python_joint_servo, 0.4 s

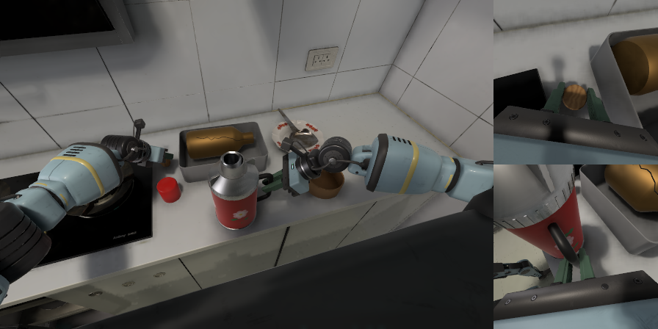R joints 63 59 -71 109 -93 39 -31, 455 -174 101, 26 66 -71, 93 -36 0, 14. L joints 80 13 -81 39 -103 35 -6, 718 125 45, 54 -33 -78, -50 -86 1, 41. Torso joints 490. Base. Head -16 49. Camera 125 -21 610, 63 -18 -76, -27 -96 0
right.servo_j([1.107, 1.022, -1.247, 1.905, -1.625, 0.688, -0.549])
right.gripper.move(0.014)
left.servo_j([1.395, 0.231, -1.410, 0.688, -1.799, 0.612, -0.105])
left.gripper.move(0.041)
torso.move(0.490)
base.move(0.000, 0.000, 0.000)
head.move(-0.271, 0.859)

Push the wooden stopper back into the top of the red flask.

right.servo_j([1.105, 1.024, -1.247, 1.907, -1.632, 0.682, -0.548])
right.gripper.move(0.000)
left.servo_j([1.497, 0.338, -1.430, 0.916, -1.863, 0.730, 0.071])
left.gripper.move(0.031)
